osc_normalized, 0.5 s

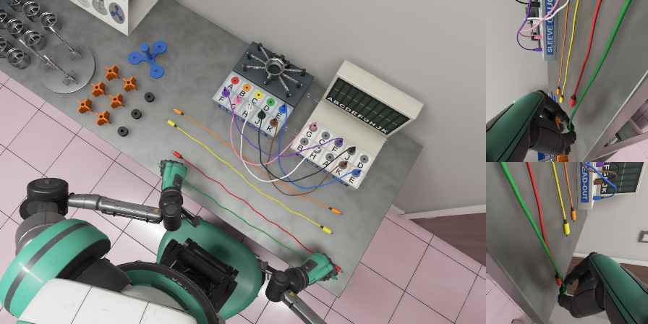R 314 -340 854, 0 -74 -67, 100 0 0, 0, tips 15 36 124, 16 59 126, 7 44 65, -10 41 57, -21 41 52. L 309 264 858, -1 75 -66, -100 -1 -1, 0, tips 15 -37 124, 15 -61 126, 7 -44 66, -10 -41 58, -22 -41 53. Base. Camera 275 -58 1877, 18 12 -98, 54 -84 0

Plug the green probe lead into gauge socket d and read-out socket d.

[0.454, 0.073, 0.439, 0.513, -0.032, -0.044, 1.00, -0.003, -0.030, 0.013, -0.008, 0.034, 0.015, 0.000, 0.004, 0.008, -0.002, 0.004, 0.011, -0.004, 0.004, 0.001, 0.439, -0.170, 0.492, -0.517, -0.031, 0.029, 1.00, -0.007, 0.029, 0.010, -0.005, -0.033, 0.011, -0.003, -0.006, 0.008, 0.001, -0.004, 0.009, 0.004, 0.003, 0.006, 0.000, 0.000, 0.000]
